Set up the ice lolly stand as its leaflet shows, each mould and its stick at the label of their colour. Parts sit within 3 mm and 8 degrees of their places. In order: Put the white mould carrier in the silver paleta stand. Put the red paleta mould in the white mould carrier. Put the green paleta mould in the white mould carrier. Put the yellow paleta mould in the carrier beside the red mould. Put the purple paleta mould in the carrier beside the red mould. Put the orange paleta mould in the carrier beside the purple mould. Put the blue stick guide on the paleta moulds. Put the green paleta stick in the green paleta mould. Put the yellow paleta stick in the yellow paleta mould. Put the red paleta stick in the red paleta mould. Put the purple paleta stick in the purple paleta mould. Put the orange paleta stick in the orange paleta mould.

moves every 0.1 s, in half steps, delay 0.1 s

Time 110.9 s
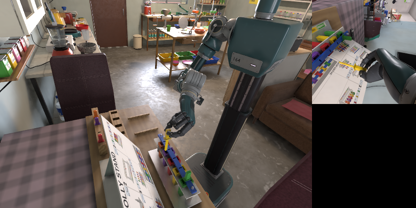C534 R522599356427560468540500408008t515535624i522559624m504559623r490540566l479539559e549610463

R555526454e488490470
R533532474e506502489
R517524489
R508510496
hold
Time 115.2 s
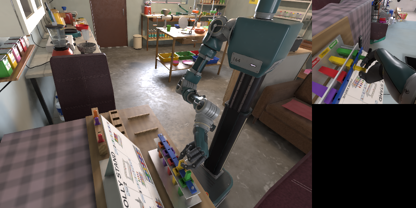C534 R535624346426561472537502407013t515533624i522560624m504561623r490540566l479539559e553611461

R559444537501500498500i501503501m501502502
R537442554503500493500t500497500i501504501m502503502
R494454574506500485500
R451472586505500481500
R427484588506500479500
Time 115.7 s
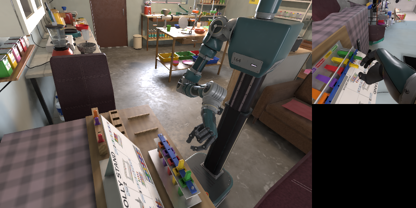C534 R541612359431567473538502408019t515530624i523563625m506564625r490540566l479539559e553612466

R417494584506500479500i500501500
R416498577506500479500
R415502575506500479500
R413502572506500479500
R411502572505500481500
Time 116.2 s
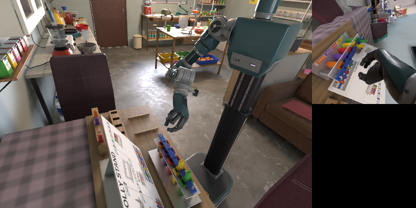C534 R520612380445580476538498408020t515530624i523564625m506564625r490540566l479539559e539603487

R410502569504502482500e468446569
R409502566504500484500e475450561
R407504561502500488500
R402506551500500494500
R398508539496500500500
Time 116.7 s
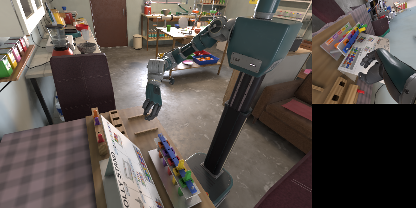C534 R496613398457587478538495407020t515530624i523565625m506564625r490540566l479539559e530589504

R397510519492500510500
R401510495488500521500
R415514475486500531500
R429518463484500537500
R439528458484500537500
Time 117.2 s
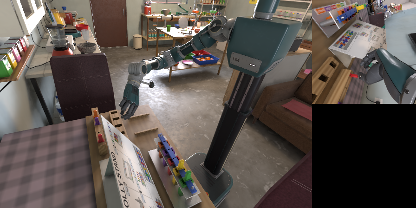C534 R470616398444577470539493408020t515530624i523565625m506564625r490540566l479539559e527586504

R445544458486500533500
R459554466488500527500
R480554480494500517500
R497540490497500507500
R503518497
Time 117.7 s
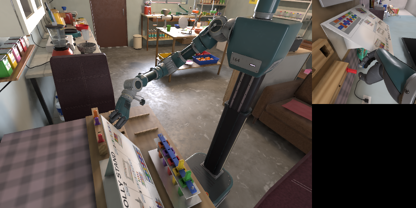C534 R457627390429561464540493409020t515530624i523565625m506564625r490540566l479539559e529593495

hold
R504500500
hold
R498504495t500498500i500502500m500502500
R485514488
R475522482
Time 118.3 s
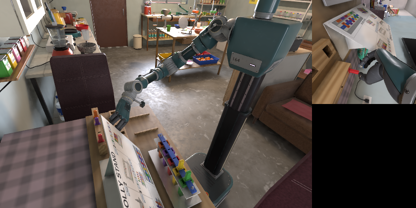C534 R457629390429560464540492409020t515529624i523565625m506564625r490540566l479539559e530594493

R470526478
R470526478
R475524482
R483516487
hold
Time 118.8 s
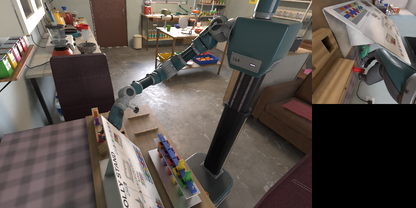C534 R450635385429560464540493409024t515528624i523566625m506566625r490540566l479539559e528595483

hold
R504498501
hold
Rt500501501i499498500m499497500
R503498499t500504500i499496499m499496499
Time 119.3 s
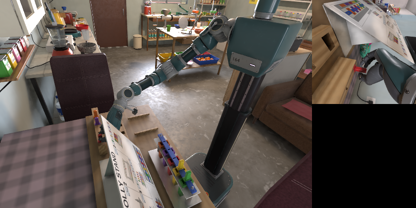C534 R448637385429560464540493409024t515528624i523566625m506566625r490540566l479539559e527595481

hold
Rt501506499i499496499m499496498
Rt501506499i499496499m499496498
Rt501505499
Rt501505499i500496498m500496498
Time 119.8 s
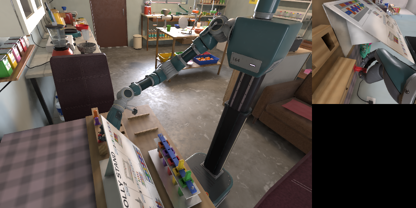C534 R448637384429560464540493409014t515533624i522562624m505561623r490540566l479539559e527595481

Rt500505499i500496499
Rt499506499i500496499
Ri500496499m499497499
hold
Rt500507498
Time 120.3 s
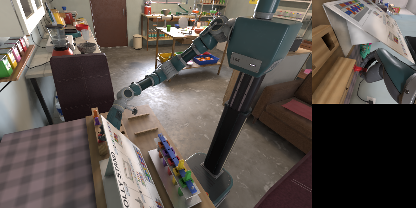C534 R448637384429560464540493409009t515535624i522558623m504559622r490540566l479539559e527595481

hold
R503484499
R503460499
R504430501
R504408501
R506392502
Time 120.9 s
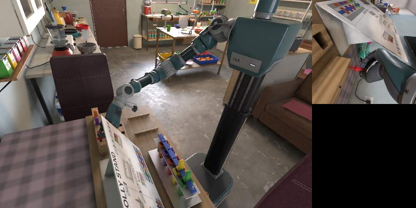C534 R448630384429560464540493409009t514535624i522558623m503559622r490540566l479539559e526593484

R507386503
R523394517
R544412536
R573444544
R594472533e530504562
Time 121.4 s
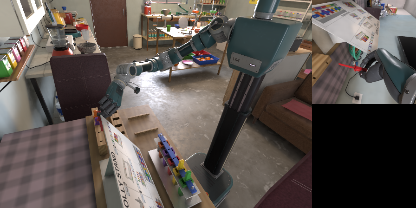C534 R452604388429560464540493409009t514535624i522558623m503559622r490540566l479539559e521585494

R609492506e537522537
R611498477
R610500456
R607500448
R604498445
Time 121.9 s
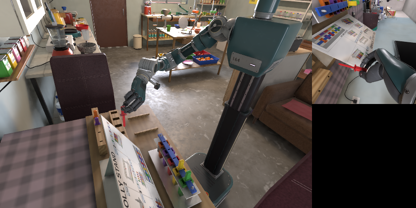C534 R478600388429560463540492409009t514535624i522558623m503559622r490540566l479539559e530591501

R603498442e539554440
R600498439
R600498437
R600498437499502502500
R600498437
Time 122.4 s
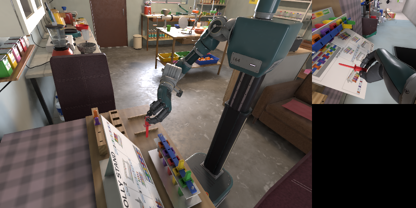C534 R503600373429560463540493409009t514535624i522558623m503559622r490540566l479539559e539604485

R597504440500500500500
R592508442
R575520453
R550530469
R525530486
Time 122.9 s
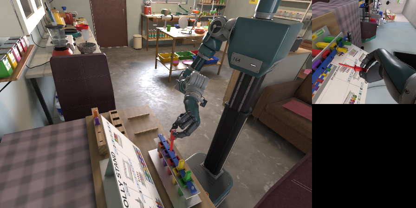C534 R525601359429560464540492409009t514535624i522558623m503559622r490540566l479539559e552612468

R510518495
hold
hold
hold
R504502500502502501500
R503504499506504502500e495498492
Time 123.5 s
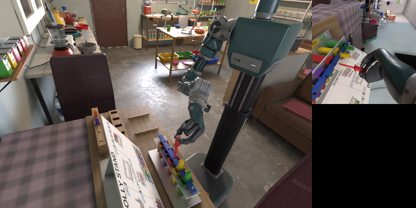C534 R530606356429560464540493409009t514535624i522558623m503559622r490540566l479539559e555613468

R503504497508504501500e487494489
R503504497506504500500e483492489
R503508499504504501500
R504512500
R504516500
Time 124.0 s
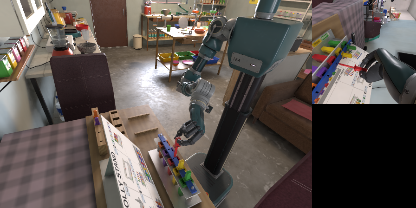C534 R529607356427561469537497407009t514535624i522558623m503559622r490540566l479539559e553612466

R504516500
R502512501
hold
hold
hold
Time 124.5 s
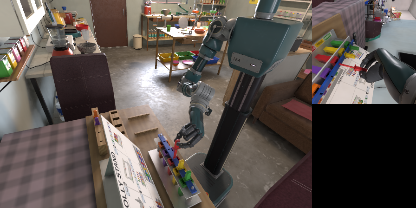C534 R530611356427561469537497407009t514535624i522558623m503559622r490540566l479539559e554612468

R503510499
R503524499
R504542500
R504550500
R504550500
R503542499
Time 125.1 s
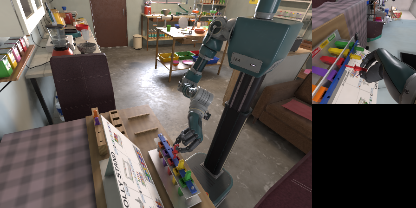C534 R530618356427561469537497407009t514535624i522558623m503559622r490540566l479539559e557613470

R504532500
R504522501
R503510499
R503504499
R503500499
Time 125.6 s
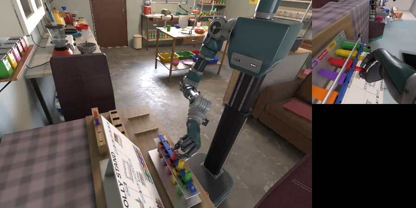C534 R530626356427561469537498407009t514535624i522558623m503559622r490540566l479539559e559614472

hold
Rt500505498i500498499m500498499
Rt500502500i500499500m500499500
Rt500499500i500501500m500501500
Rt500499500m500502500
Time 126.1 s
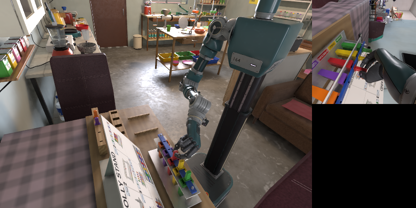C534 R530626356427561469537497407009t514534624i522558623m503559622r490540566l479539559e559614472

Rt500499500i500502500
Ri500501500
R506496500
R521484508t500497500i500502501m501501501
R539470515i501502502m502502502
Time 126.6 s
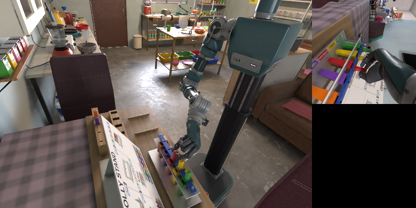C534 R530625356427561469537497407013t514533624i522560623m503561622r490540566l479539559e559614472

R559452524501500498500t501497500i501503502m502503502
R566442535501500496500i501502501m502502502
R543438552506500489500i501502500m501502501
R505446566510500480500
R457468569512498474500
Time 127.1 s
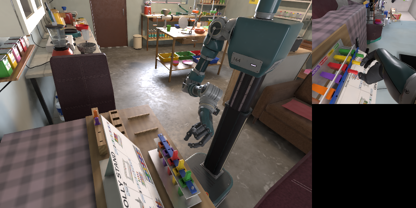C534 R542614364429564470537497407019t515529624i523563625m506564625r490540566l479539559e563615475

R423492563515498471500
R403508555515500471500
R398512550512500473500e434464539
R400516546510500478500e446464542
R402516547508498484500e452462542
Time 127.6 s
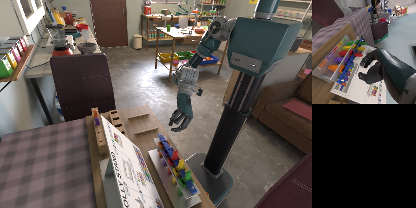C534 R526612379445580477537499407020t515529624i524564625m506564625r490540566l479539559e547608484

R402518547506498489500
R402520547
R402520547
R403520547499500504500
R405520548497500509500
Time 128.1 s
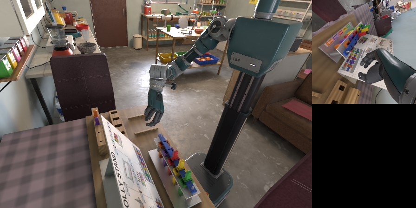C534 R498617392454587480538499408020t515529624i524564625m506564625r490540566l479539559e536599495

R407520549495500513500e495484530
R407522549493498519500
R406522546492498522500
R405522548491500524500
R407522549490500526500
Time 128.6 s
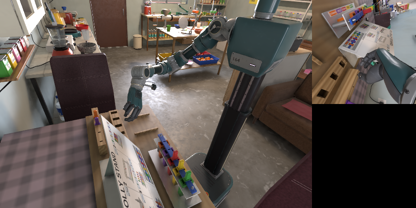C534 R472623404444579475539499408020t515529624i524564625m506564625r490540566l479539559e534594503

R412522546490500528500
R420518543490498526500
R436514534492498521500
R452510525494500517500
R476506512
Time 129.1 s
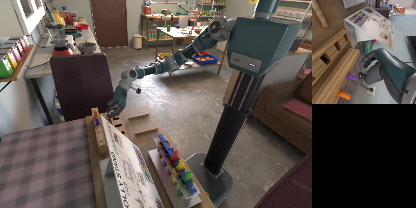C534 R449627416429564469540500408020t515529624i524564625m506564625r490540566l479539559e534593504

R494500504499500504500
hold
hold
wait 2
R505498498
hold
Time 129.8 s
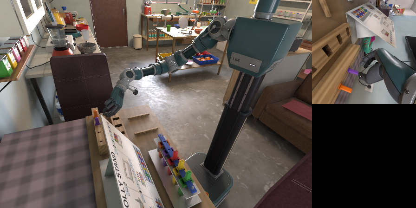C534 R446628417427560468540500408020t515529624i524564625m506564625r490540566l479539559e534594503

hold
hold
R489508494t500498500i500502500m501502500
R476518489
R467526486
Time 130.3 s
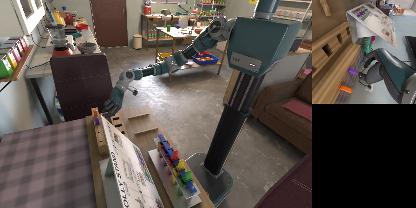C534 R444629417427560468540500408022t515529624i524565625m506565625r490540566l479539559e534594502

R467528486
R471526485
R476520489
R488510493
hold
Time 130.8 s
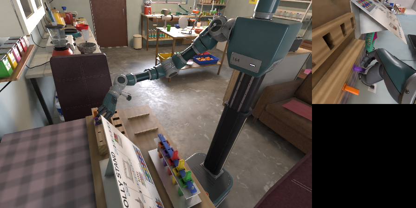C534 R436636413427560468540500408024t515528624i524566625m507566625r490540566l479539559e530595491

hold
hold
R503498499
Rt500502500i499498500m499498500
Rt500505500i499496499m499496499
Ri499496499
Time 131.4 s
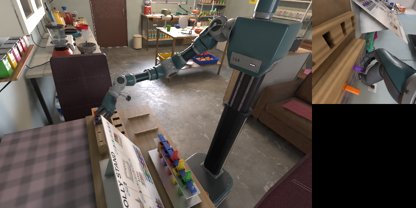C534 R436636413427560468540500408023t515528624i524566625m507566625r490540566l479539559e529595490

Rt500506499i499496499m499496498
Rt501506499i499496499m499496499
Rt501506499m499496499
Rt501505499i499496499m499496498
Rt500507499
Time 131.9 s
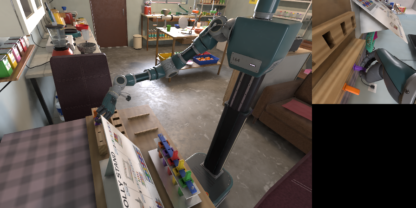C534 R436636413427560468540500408010t515535624i522560624m505560624r490540566l479539559e529595490

Rt500507498m500496498
Rt499507498m500496498
Rt500507498
hold
hold
R504472501
